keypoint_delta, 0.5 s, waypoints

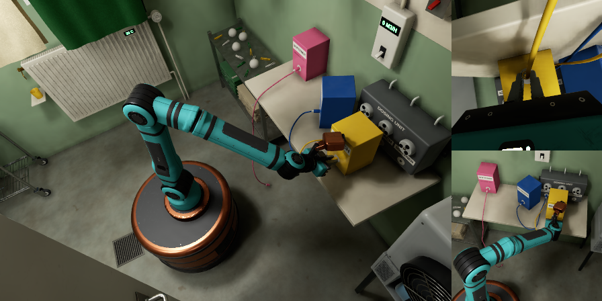R 234 1031 635, 77 53 35, -41 0 91, 14. Base. Camera 1888, -15 80 57, 98 19 0

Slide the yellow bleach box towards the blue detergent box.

R514507478474498558487483529 B500500500
